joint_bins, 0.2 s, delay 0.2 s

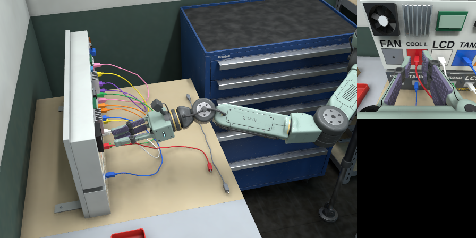R joints -60 83 76 68 149 29 -47, 1023 354 189, 95 26 -18, 26 -97 0, 23. Torso joints 598. Base. Camera 814 1185 914, 4 -78 -62, -100 -3 -3

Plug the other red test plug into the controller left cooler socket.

122 136 144 154 147 170 81 49 128 128 128 128
